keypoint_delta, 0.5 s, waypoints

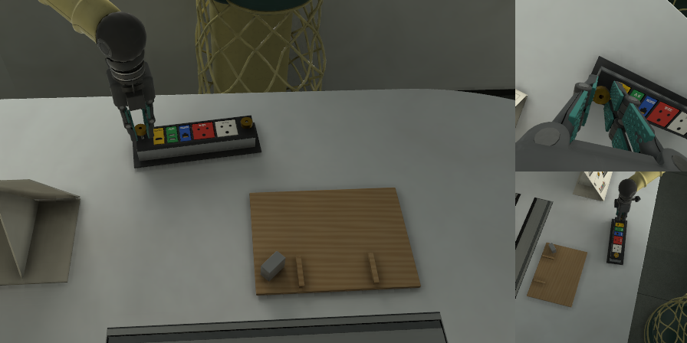R -226 884 796, 0 100 -1, 95 1 32, 22. Base. Camera 969, 2 79 61, 100 -2 0

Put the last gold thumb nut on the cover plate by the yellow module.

R501511500509500504491500498 B500500500
